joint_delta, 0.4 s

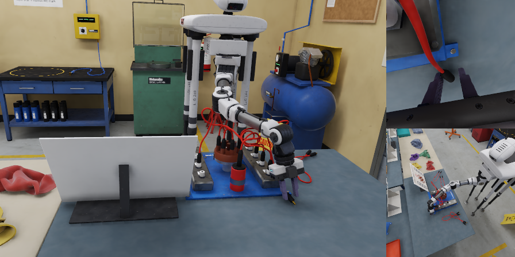R joints 21 79 -85 48 85 -71 -161, 962 81 25, 19 21 -96, -13 97 19, 32. Torso joints 671. Base. Camera 1870 -416 605, -93 14 -33, 14 99 4

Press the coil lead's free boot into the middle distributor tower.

R501501499502499500505468 B500500500
